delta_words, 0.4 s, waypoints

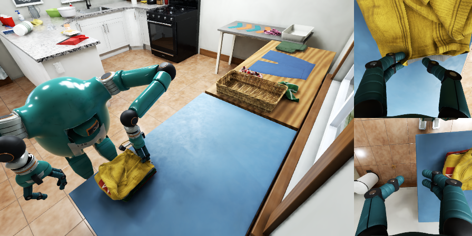R -465 594 296, 0 100 0, 66 0 75, 37, tips 0 -28 145, 12 27 146, -12 27 146. L -193 703 514, 7 99 -8, -65 11 75, 36, tips 0 28 145, 12 -24 146, -12 -26 146. Base. Camera 1574, -2 66 75, 100 3 0

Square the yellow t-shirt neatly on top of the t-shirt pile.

R right 0t500500500i500500500m500500500 L left 13 down 6 away 12 tipaway 4 tipleft 3 open 4t500501500i500496501m500499500 B500500500
